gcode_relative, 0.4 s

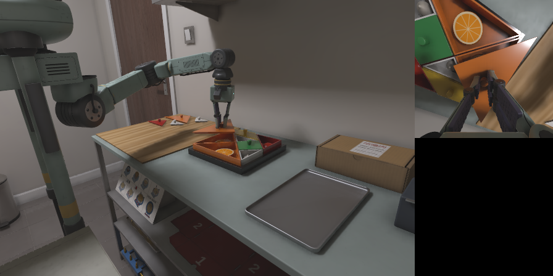R 673 -192 105, -1 7 -100, -51 86 6, 14. Base. Camera 29 -857 369, 61 72 -33, 75 -66 -6

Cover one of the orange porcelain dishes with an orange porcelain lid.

G91 G1 X-3.9 Y-6.6 Z-15.4 A0.3 B0.3 C-1.8 S0.4
